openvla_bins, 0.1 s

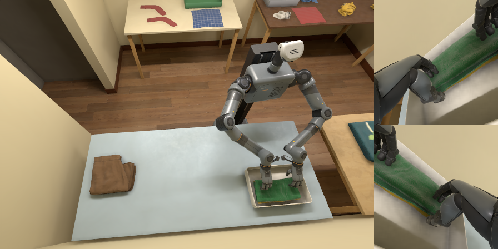R 532 395 1227, 2 57 82, 8 82 -57, 50, tips 17 13 124, 27 80 125, 6 80 125, -16 81 121. L 711 382 1234, 2 56 83, -9 -82 56, 54, tips 16 -12 124, 27 -82 125, 6 -82 125, -16 -82 121. Base. Camera 1329, 0 -47 -88

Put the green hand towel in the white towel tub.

128 127 128 129 128 128 179 128 123 128 128 133 128 128 132 128 128 133 128 128 128 128 129 127 127 189 128 133 128 128 124 128 128 124 128 128 124 128 128 128 128
